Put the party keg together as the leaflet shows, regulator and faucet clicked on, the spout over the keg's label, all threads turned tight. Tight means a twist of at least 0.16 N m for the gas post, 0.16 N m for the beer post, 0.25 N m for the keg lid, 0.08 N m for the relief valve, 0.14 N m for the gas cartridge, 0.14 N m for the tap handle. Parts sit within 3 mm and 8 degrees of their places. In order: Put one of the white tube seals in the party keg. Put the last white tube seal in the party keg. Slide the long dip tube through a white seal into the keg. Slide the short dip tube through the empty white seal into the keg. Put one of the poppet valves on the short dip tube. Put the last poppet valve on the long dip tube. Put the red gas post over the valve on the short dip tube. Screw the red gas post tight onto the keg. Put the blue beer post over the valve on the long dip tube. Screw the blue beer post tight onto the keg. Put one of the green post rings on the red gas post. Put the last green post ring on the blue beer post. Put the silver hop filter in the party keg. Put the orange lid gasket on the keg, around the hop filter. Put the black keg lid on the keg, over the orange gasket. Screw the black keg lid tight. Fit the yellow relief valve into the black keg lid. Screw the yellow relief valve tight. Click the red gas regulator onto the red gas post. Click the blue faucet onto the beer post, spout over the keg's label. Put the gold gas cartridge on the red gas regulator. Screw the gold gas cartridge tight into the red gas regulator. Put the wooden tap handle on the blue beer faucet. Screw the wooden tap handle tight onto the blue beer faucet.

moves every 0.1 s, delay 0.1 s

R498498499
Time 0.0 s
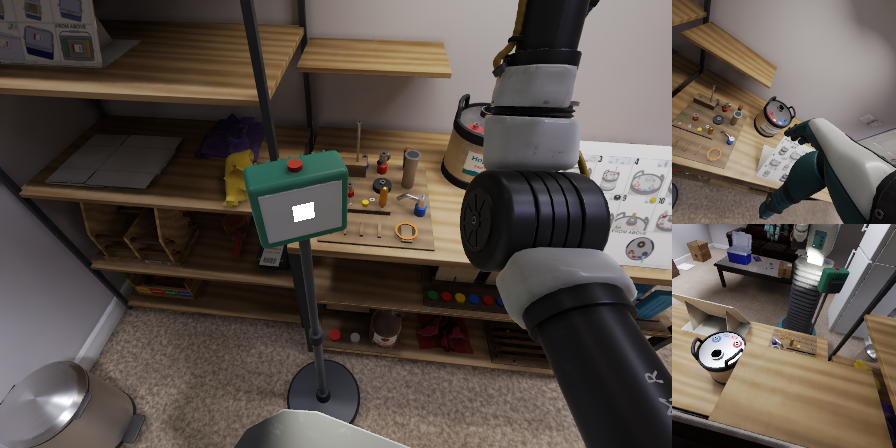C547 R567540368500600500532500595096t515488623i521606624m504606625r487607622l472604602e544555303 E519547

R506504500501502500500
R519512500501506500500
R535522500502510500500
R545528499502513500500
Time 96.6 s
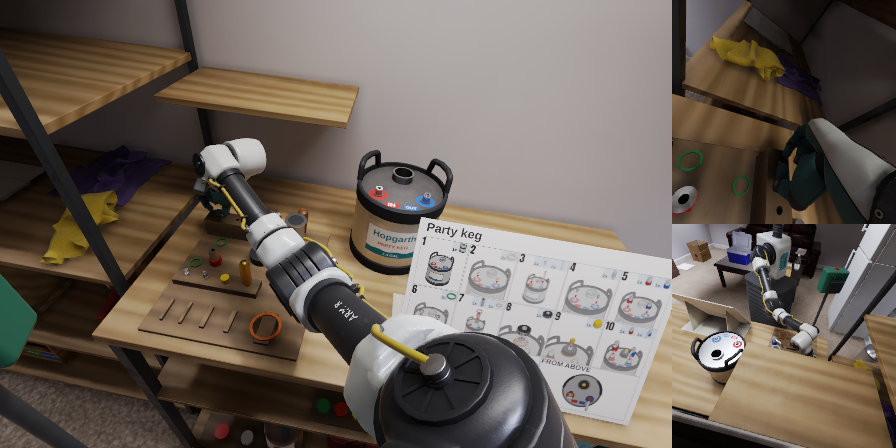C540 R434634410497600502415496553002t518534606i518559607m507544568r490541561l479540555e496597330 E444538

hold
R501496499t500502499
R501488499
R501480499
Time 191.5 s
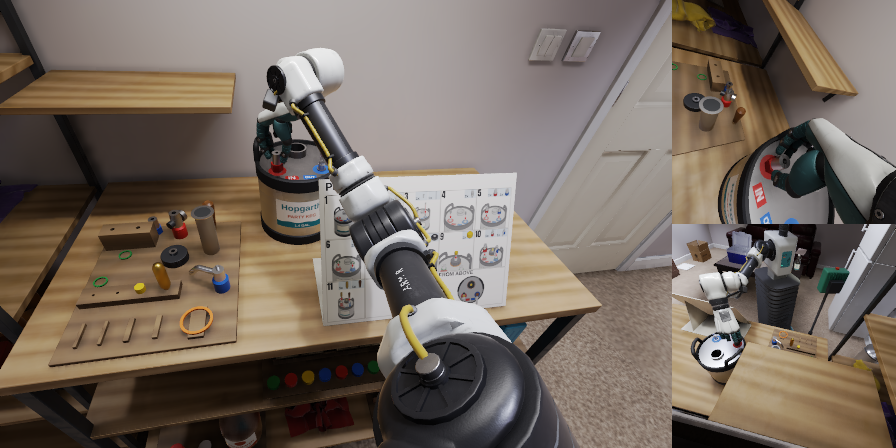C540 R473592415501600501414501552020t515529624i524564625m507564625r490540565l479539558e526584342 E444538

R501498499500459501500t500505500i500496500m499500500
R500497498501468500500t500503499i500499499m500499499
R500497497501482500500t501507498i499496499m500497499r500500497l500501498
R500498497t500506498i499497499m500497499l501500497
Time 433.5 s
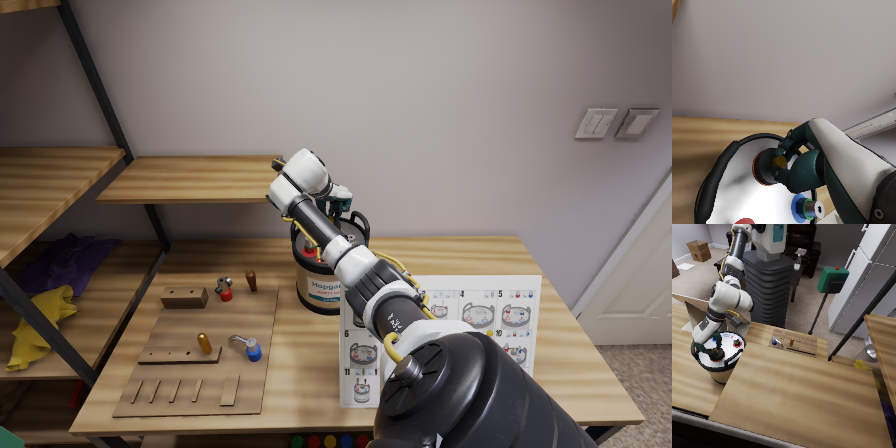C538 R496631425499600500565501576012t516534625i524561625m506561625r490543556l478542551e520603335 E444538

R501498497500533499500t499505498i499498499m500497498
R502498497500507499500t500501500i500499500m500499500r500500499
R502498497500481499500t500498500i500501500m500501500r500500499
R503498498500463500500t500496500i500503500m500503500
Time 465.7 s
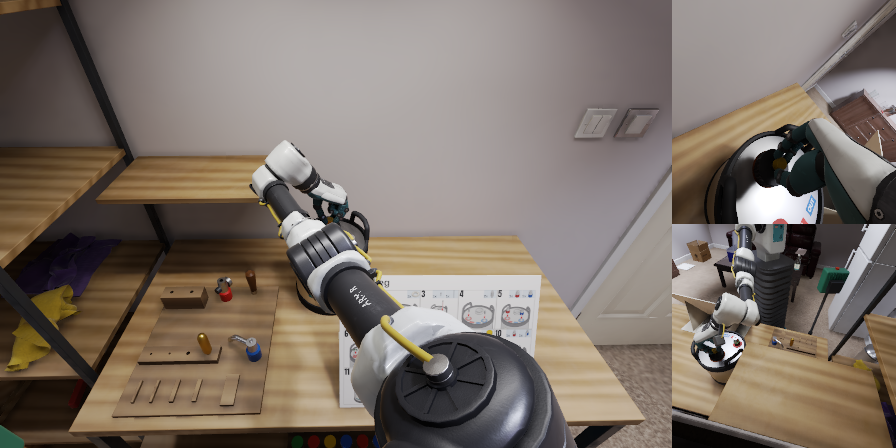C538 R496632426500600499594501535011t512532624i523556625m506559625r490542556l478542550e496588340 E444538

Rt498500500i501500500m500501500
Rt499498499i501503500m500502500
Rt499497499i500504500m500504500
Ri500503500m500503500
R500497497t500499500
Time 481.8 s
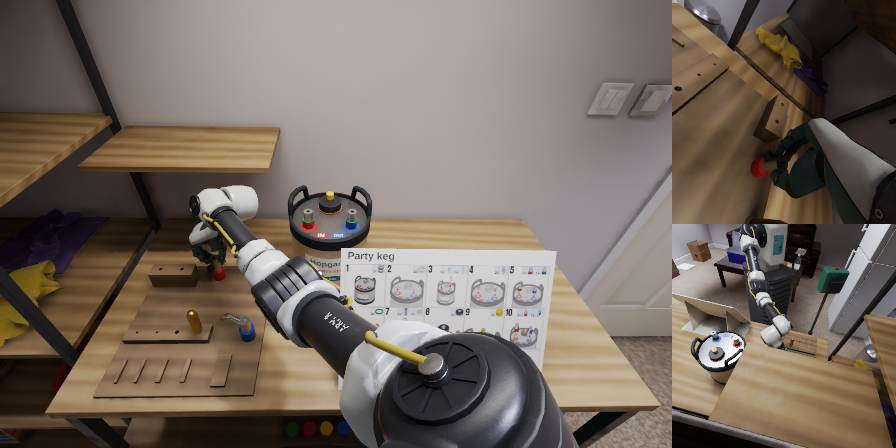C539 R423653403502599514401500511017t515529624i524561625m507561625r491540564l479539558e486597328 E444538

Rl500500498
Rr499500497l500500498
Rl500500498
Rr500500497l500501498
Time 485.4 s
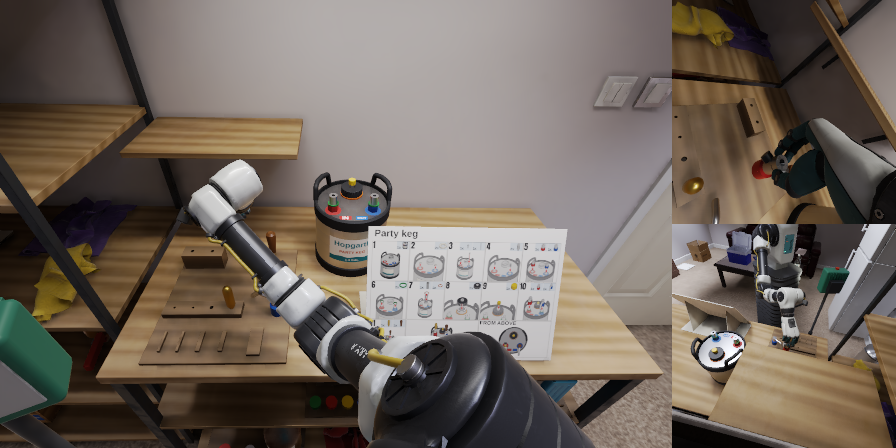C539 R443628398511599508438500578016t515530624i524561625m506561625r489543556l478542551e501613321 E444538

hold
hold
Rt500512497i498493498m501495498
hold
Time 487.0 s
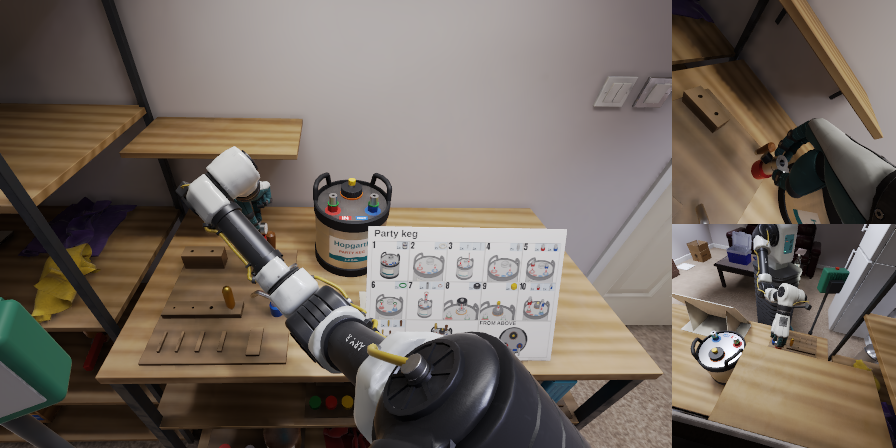C539 R455622406514599502482500598016t514529624i524560625m507561625r489543556l478542551e498609324 E444538

R525482512500521500500t502512496
R526481511500521499500
R526479511501520499500
R527478511501520500500
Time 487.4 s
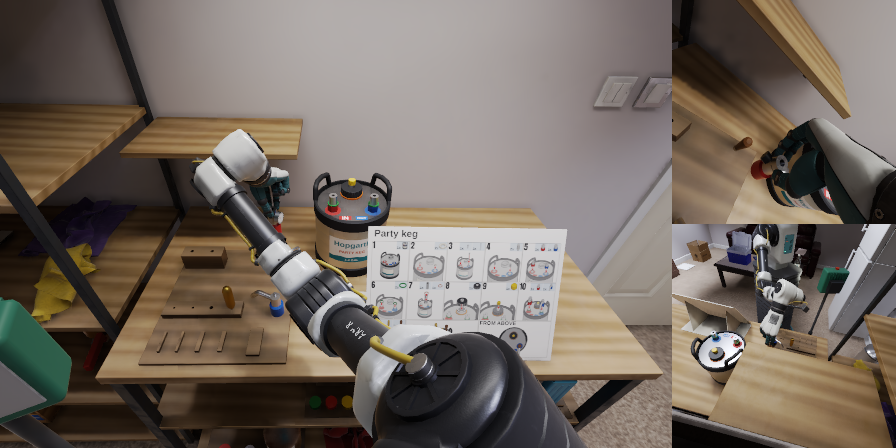C539 R465616411514599498510500600016t514530624i524561625m507561625r489543556l478542551e498604328 E444538

R527478510500520500500
R528477509500521500500
R527476508500521499500
R527476508500520499500
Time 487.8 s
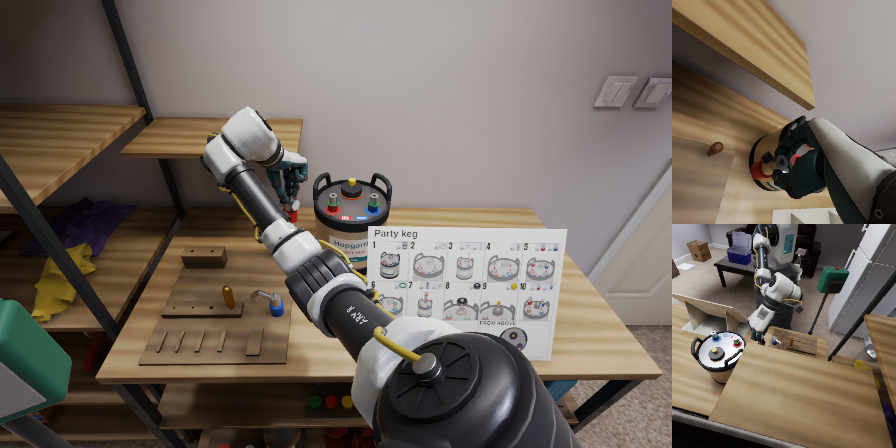C539 R475608415513599495536500593016t514530624i524561625m507561625r489543556l478542551e498598333 E444538

R527475508500520500500
R527475507500520500500
R527475506500521500500
R526475504500521499500t503512497m499494497
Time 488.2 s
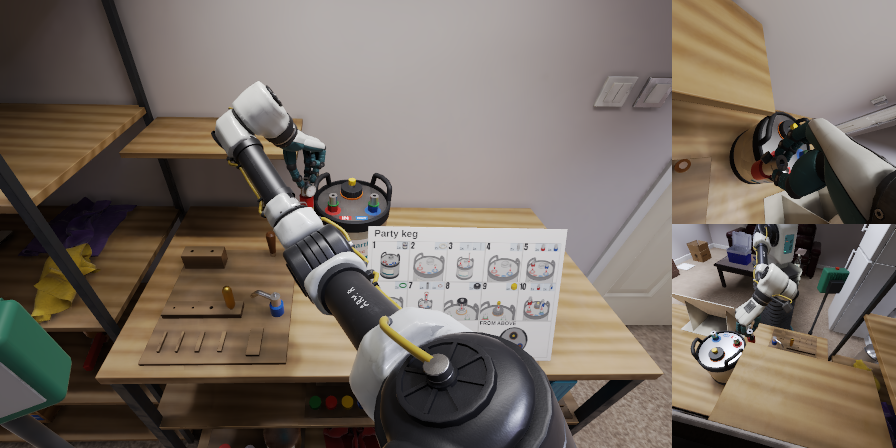C539 R485600419511599491560500580016t514530624i524561625m507561625r489543556l478542551e497589338 E444538

R525476503500521500500
R525477503500520500500
R523481503501520500500
R520485501500519499500
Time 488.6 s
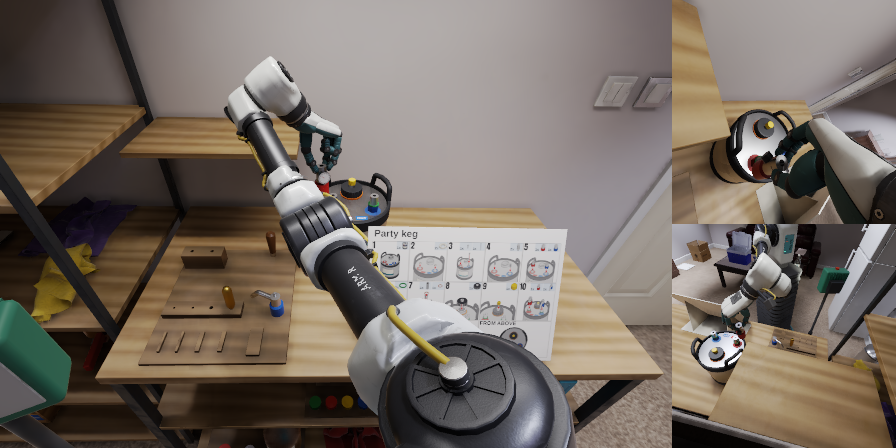C539 R494592421508599488579501561016t516529624i524561625m506560625r489543556l478542551e495578342 E444538

R515491500500516499500
R510497499500511500500
R506506499501506500500t500512497m500495498
R503511498
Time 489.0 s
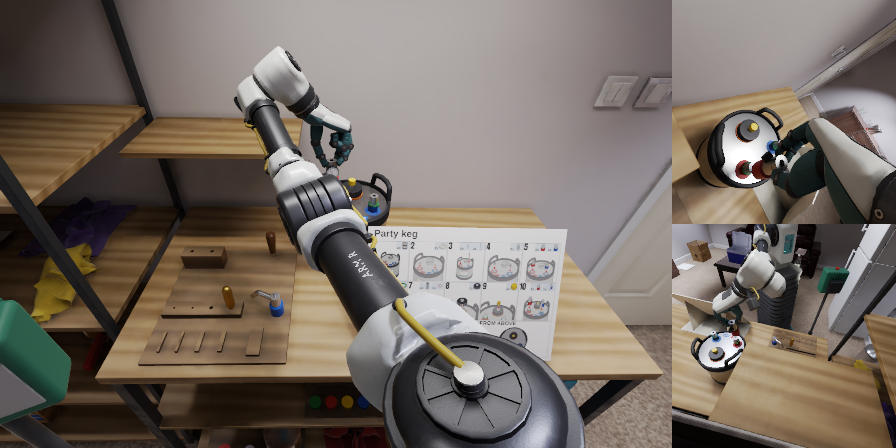C539 R499590422506599487590500544016t516529624i524561625m506560625r489543556l478542551e494570343 E444538

R501509498
R500503498500500500500
R500498497
hold
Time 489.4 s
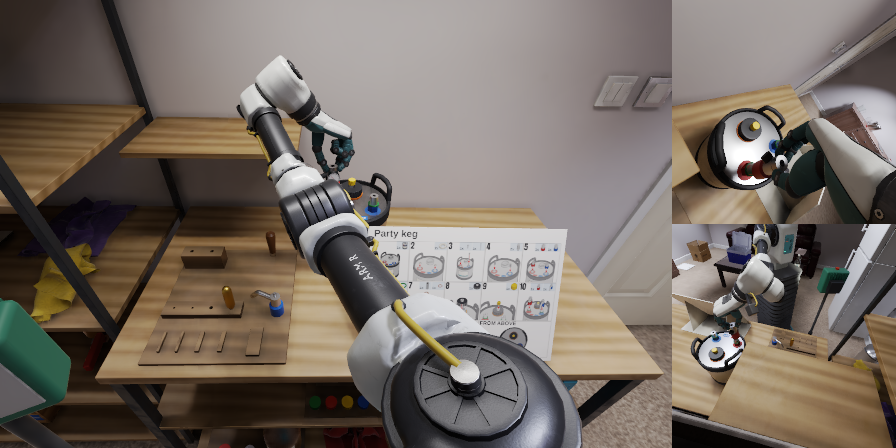C539 R500593422506599487590500543016t515529624i524561625m506560625r489543556l478542551e495572343 E444538

hold
hold
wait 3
R501498498501502500500
R502500498503505500500
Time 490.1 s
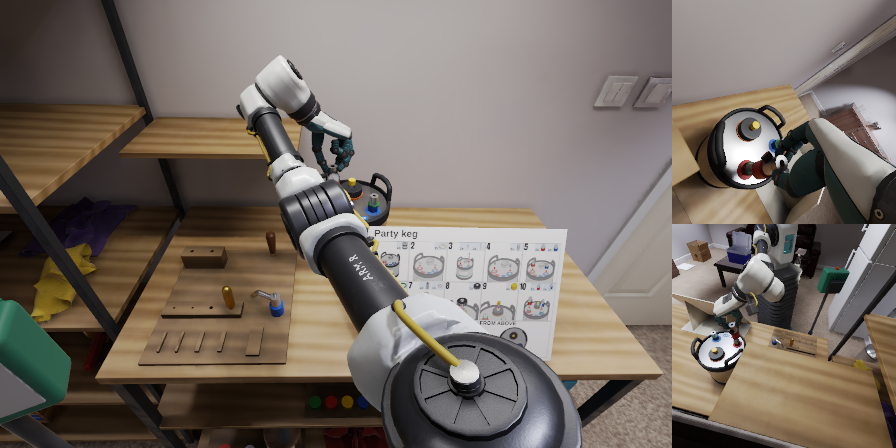C539 R500593422506599487590500543016t515529624i524561625m506560625r489543556l478542551e495572343 E444538

R502501497505507500500
R503502497506508501500
R502501497505506501500
R502501497
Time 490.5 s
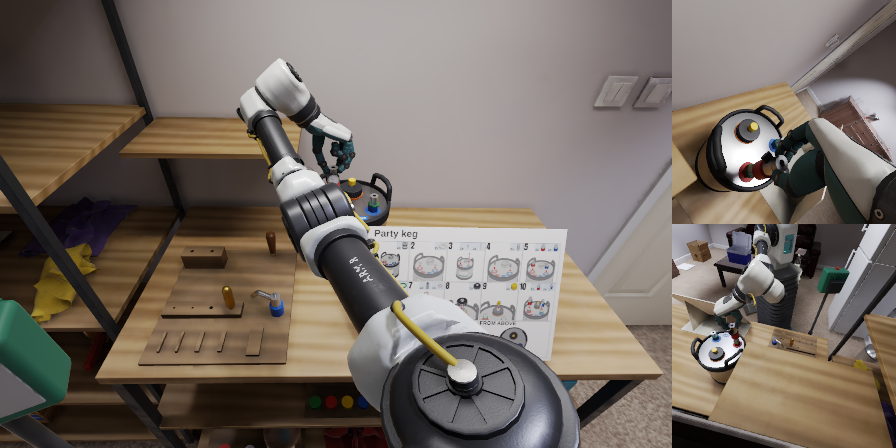C539 R500594422505600492593498536016t515529624i524561625m506560625r489543556l478542551e496574343 E444538

R500500497501501500500
R501501498
R500501498
R501502498
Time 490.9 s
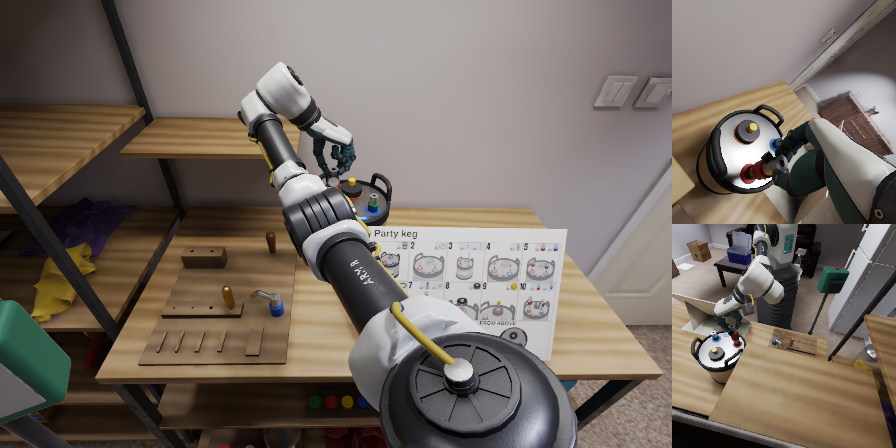C539 R500596422504600494594498533016t515529624i524561625m506560625r489543556l478542551e496575343 E444538

R501502497
R501503497
R500503498
R500502498
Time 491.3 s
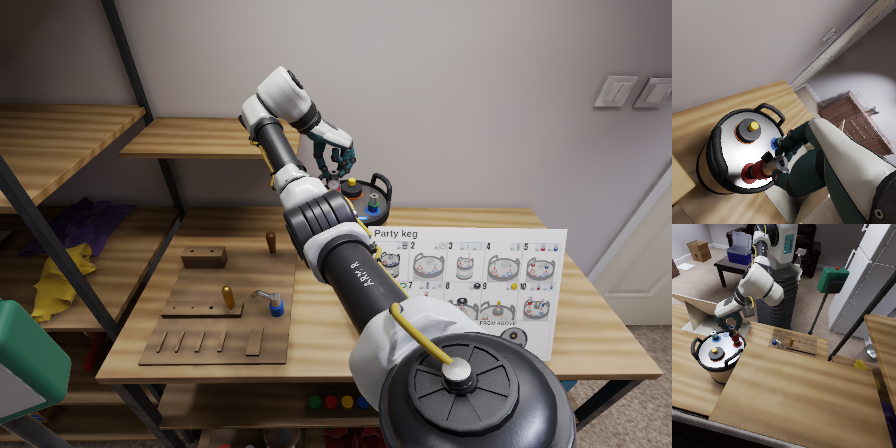C539 R501597422504600494594498533016t515529624i524561625m506560625r489543556l478542551e497576343 E444538

R500502498
R501503497
R501503498
R501503498
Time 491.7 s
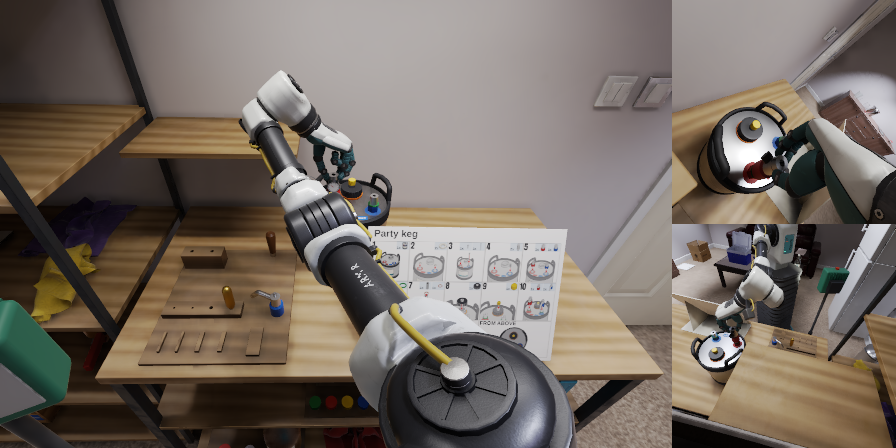C539 R500599422504600494594498533016t515529624i524561625m506560625r489543556l478542551e497577342 E444538

R500502498
R500502497
R500501497
hold
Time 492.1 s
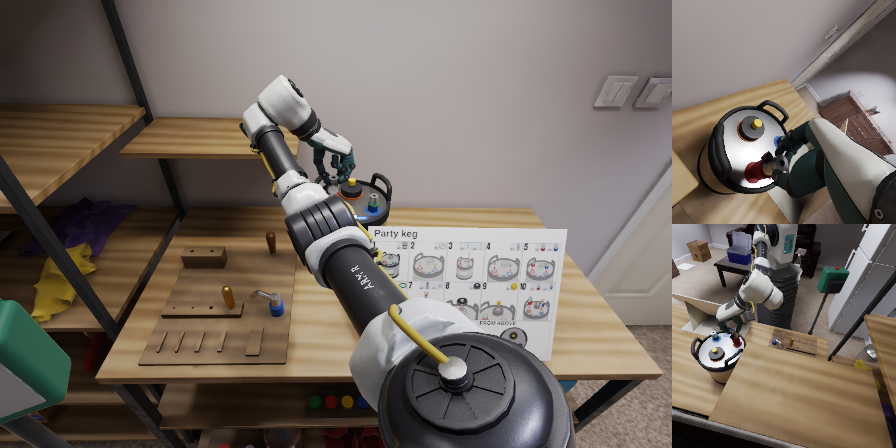C539 R500601422504600494594498533016t514529624i524561625m506560625r489543556l478542551e497578342 E444538

hold
R500498498
hold
hold
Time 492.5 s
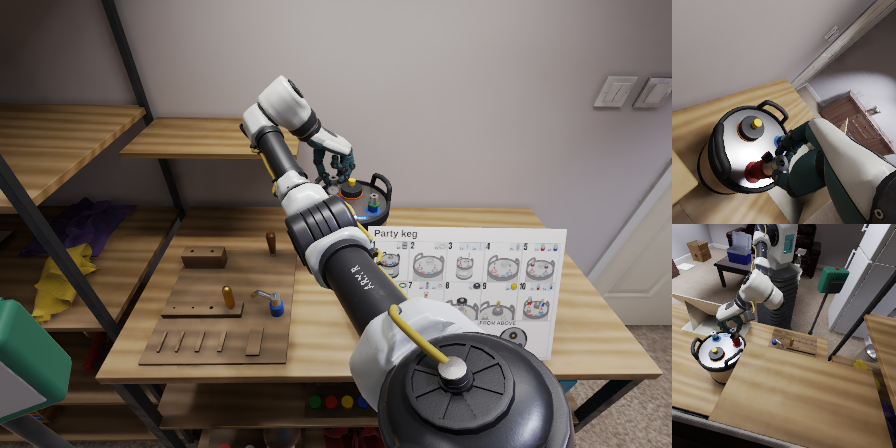C539 R500601422504600494594498533016t515529624i524561625m506560625r489543556l478542551e497578342 E444538

R501498498
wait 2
R500500498t501519494i498490497m500492497r500500501
R500502498t502526490i498486495m500489495
R500504498t502527490
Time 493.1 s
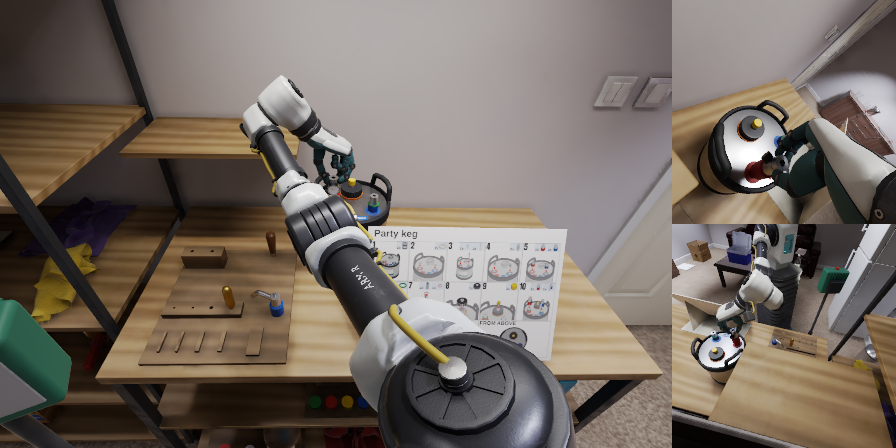C539 R501601422504600494594498533015t514530624i524560625m506560625r490543556l478542551e497578342 E444538

R500506498t503527490i497486495m499488495
R500508498m499488495r500500499
R500509498
R500509498
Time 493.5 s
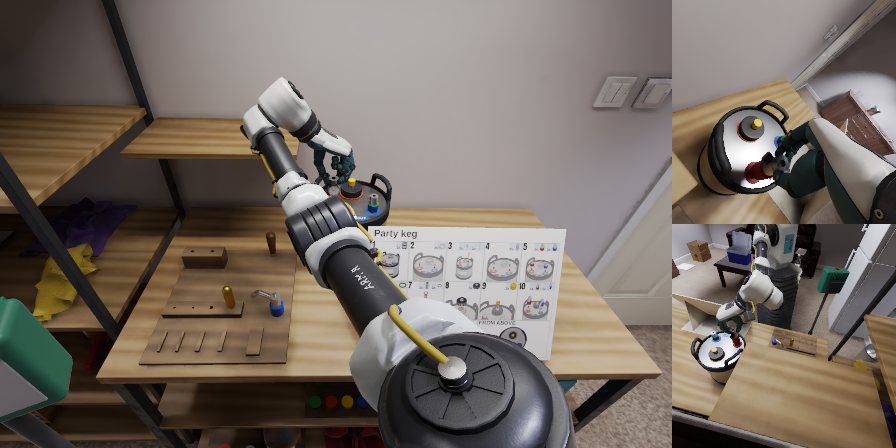C539 R501602423504600495594497533015t513530624i523559625m506560624r490543556l478542551e497579343 E444538

hold
hold
R499510498
R499512498
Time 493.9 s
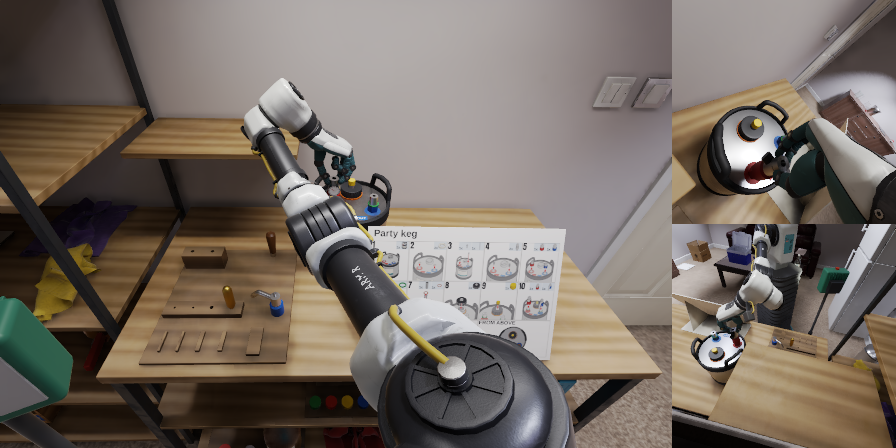C538 R501602423504600495594497533015t513530624i523559625m506560624r490543556l478542551e497579343 E444538

R499514498
R498515499t504526490i498488495
hold
Rt504528490
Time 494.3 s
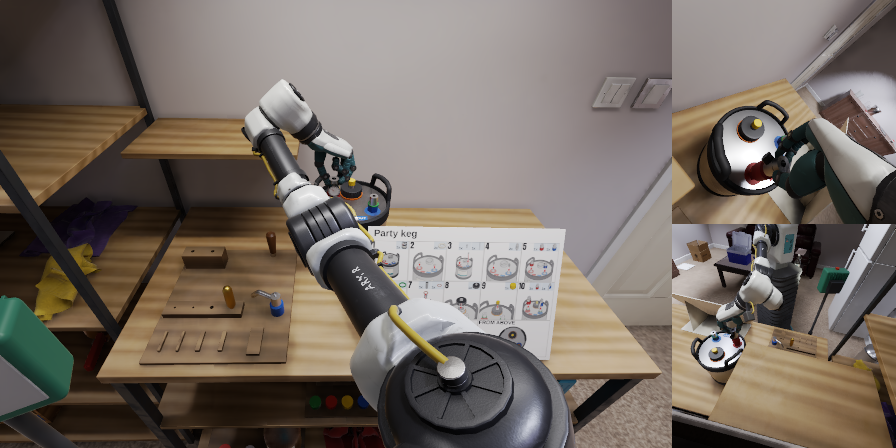C538 R501602423505600496594497533015t513529624i523558625m506559623r490543556l478542551e498579344 E444538

R498514498t505532488i498486495m500488496
Rt505533487m500487496
Rt505534486i497486494
R498512499t505533487
R498509499t504532488i497487495m499488496
R499505499
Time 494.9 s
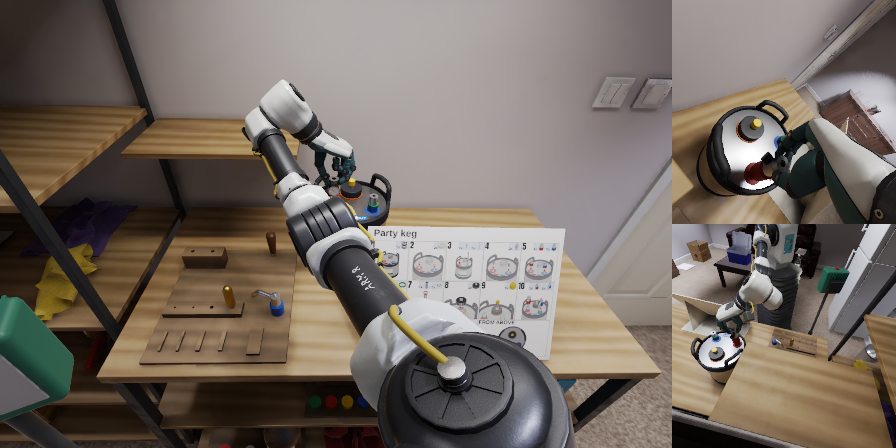C538 R501602423504600495594497533015t514528624i523558624m507559623r490543556l478542551e497579344 E444538

R499502498t504530488
R500499498t504528489i498488495m499489496
R501496498t504526491i498489496m499490497
R501494498t503524492
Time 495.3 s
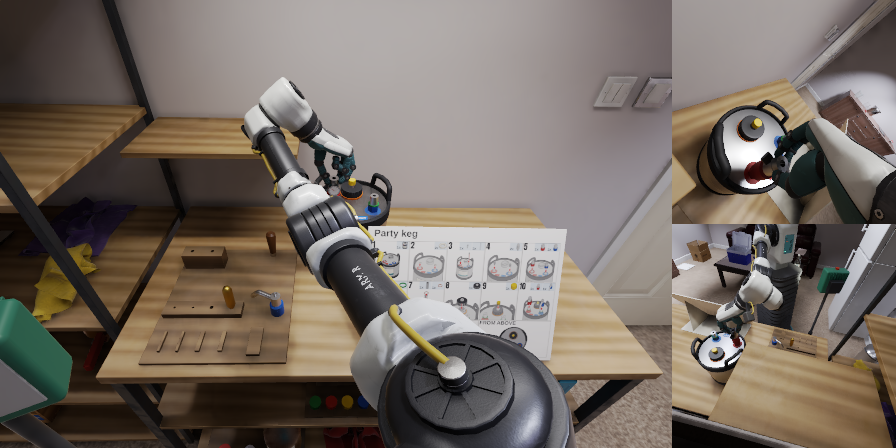C539 R501602422504600494594498533015t514529624i524558625m506559624r490543556l478542551e498579343 E444538

Rt503523493i497490497m499491497
Rt503521494i498491497m500492497
Rt502519494i498493497m500494497
Rt502515496i499494498m500495498
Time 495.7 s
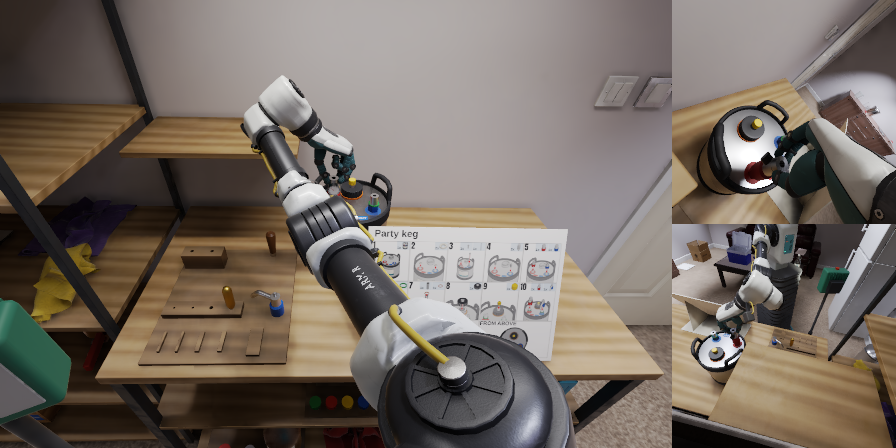C539 R501601422504600494594498533015t514528625i524559625m506559625r490543556l478542551e498579342 E444538

R501497497t501512497i498496498m500496498
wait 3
Rt501511497i500496499m500497498
Rt500505499i500498499m500499499
Rt500499500i500501500m500501500
Rt500497500i499503500m500503500
Rt500495500i499505500m500505500
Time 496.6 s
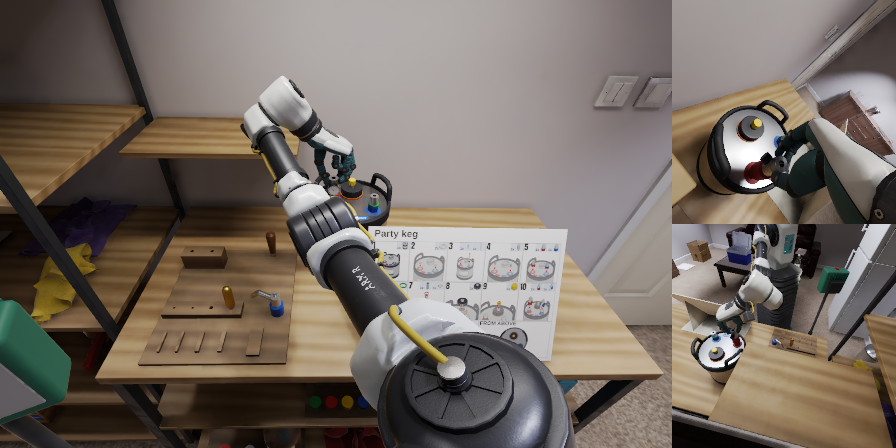C539 R501601422504600494594498533018t514527625i524560625m506560624r490543556l478542551e498579342 E444538

Rt500494499i500509500m500510500r500499504l501498502
Rt500496500m500508501r500499503l500499503
Rt501500500r500498507l501498506
Rr500500504l500500504
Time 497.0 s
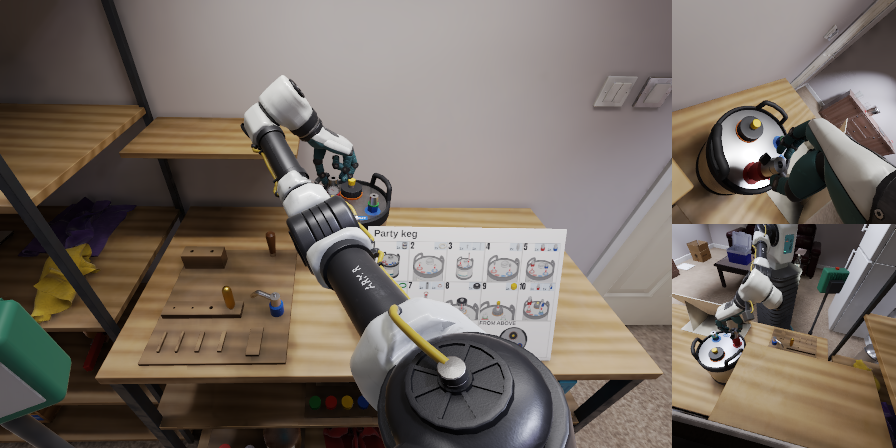C539 R501601422504600494594498533032t514521624i523568625m506568625r490542559l478541553e498579342 E444538

Rm500501500r500501504l500499502
Rt500501500r500500502l500500502
Rt500501500r500500502
hold
Rr500499501l501500501
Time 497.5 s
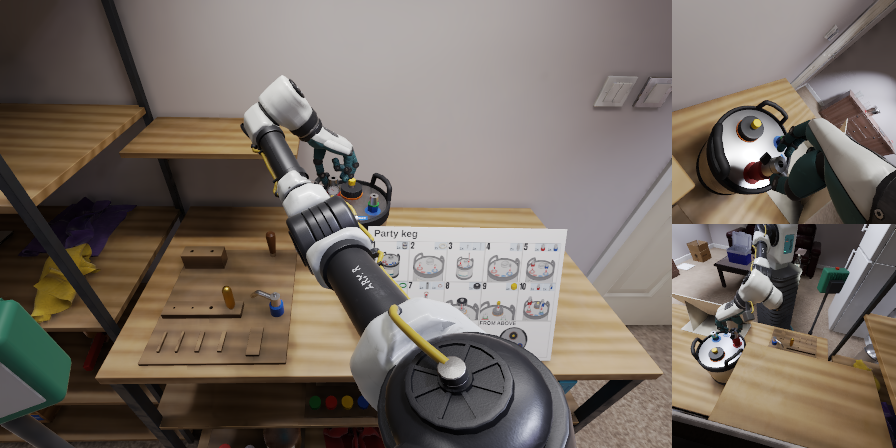C539 R501601422504600494594498533032t515523625i524570625m506570625r490542564l478540558e498579342 E444538

R500494498r500499501
R501483498l501500501
R498474497t500499500i500501500m500501500r500499501l500499501
R490473497500498500500
R477483495500495500500
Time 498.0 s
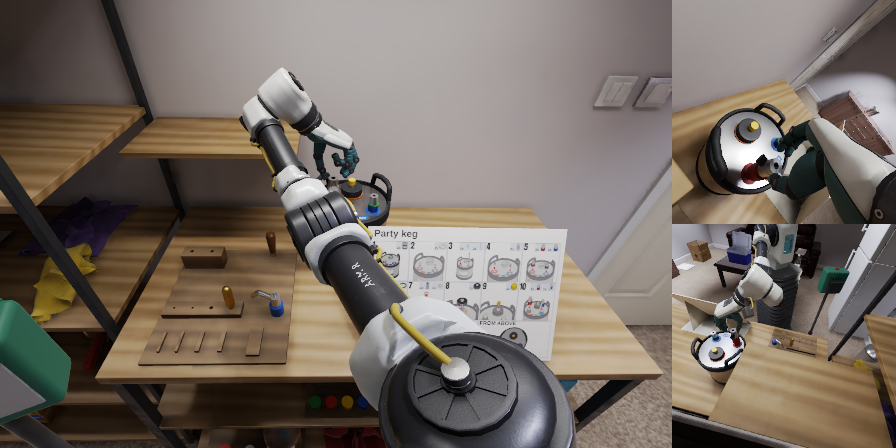C539 R501596422504600494594498533032t515523625i524570625m506571625r490541565l479539559e497576343 E444538

R463500492500492500500
R454515489500491500500
R450525487500490500500
R451529484500490500500
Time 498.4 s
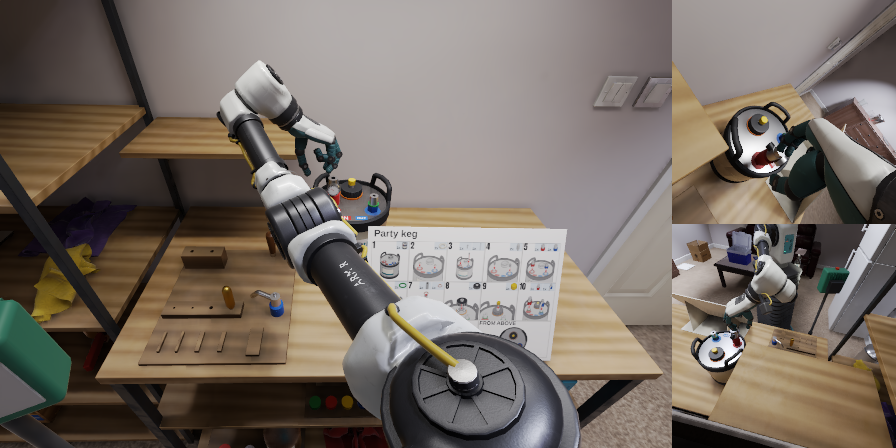C539 R488595420505600494591498541034t515522625i524571625m507571625r490540566l478539560e489575340 E444538

R453531480501490500500
R455531476501490500500
R456531472500490500500
R459529469500490500500
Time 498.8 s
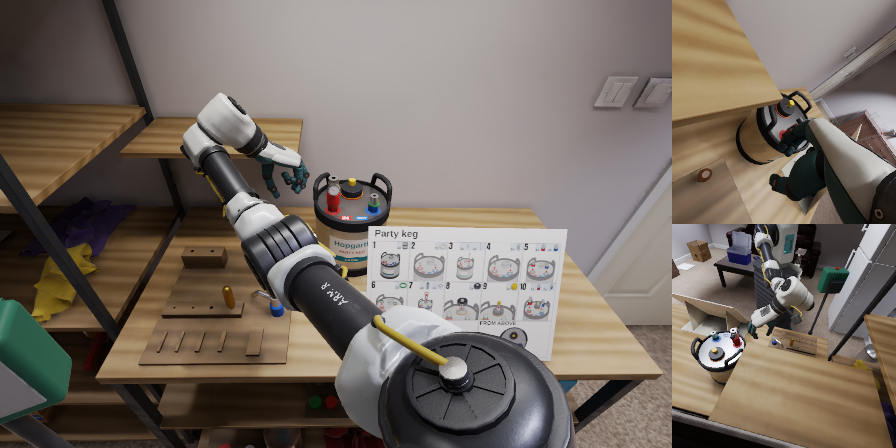C539 R470607413506600495585497553034t515522625i524571625m507571625r490540566l478539560e482583333 E444538

R463526465500489501500
R469522465500488501500
R479515470500489500500
R488508479500491500500
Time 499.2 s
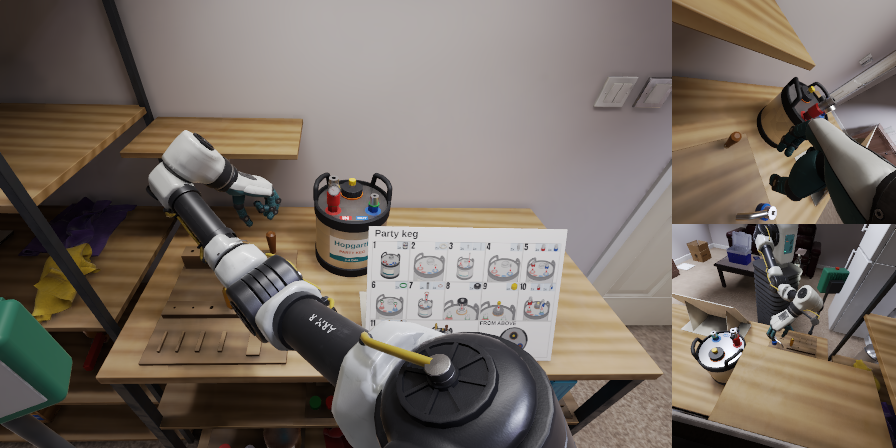C539 R456618401506600496576498565034t515522625i524571625m507571625r490540566l478539560e478595324 E444538

R495502489
hold
hold
hold
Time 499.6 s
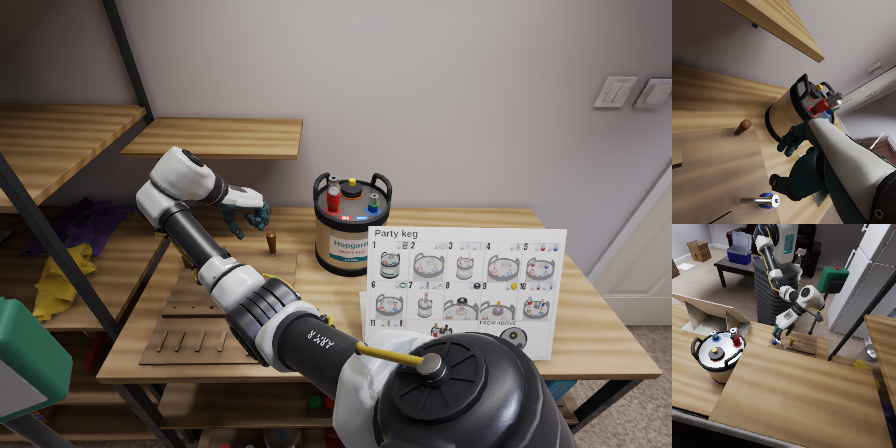C539 R452621396507600497571498571034t515522625i524571625m507571625r490540566l478539560e478600320 E444538

hold
B500500497
B500500484
B499501466
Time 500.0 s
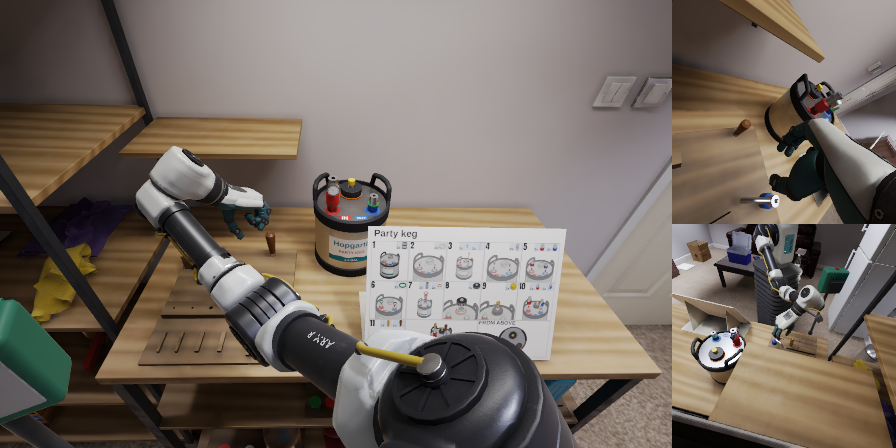C539 R452621396507600497571498571034t515522625i524571625m507571625r490540566l478539560e479600320 E444538

B498502451
B498502447
B498501453
B499500471
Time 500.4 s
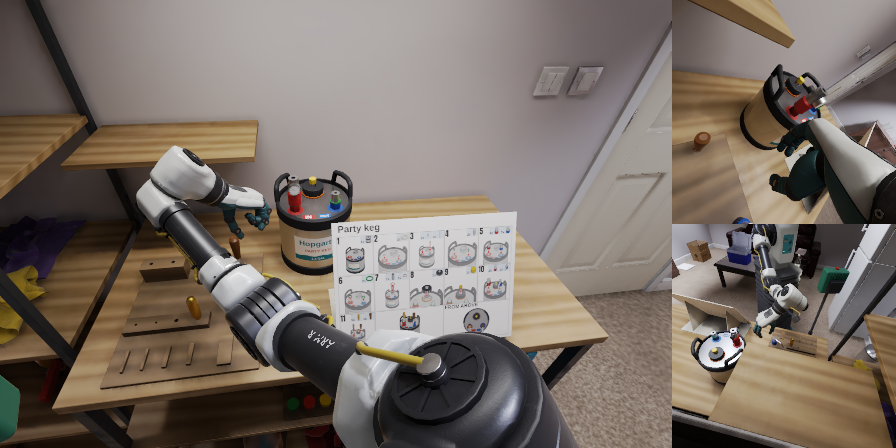C539 R452621396506600497571498571034t515522625i524571625m507571625r490540566l478539560e477600320 E444538

R499499499
hold
hold
hold
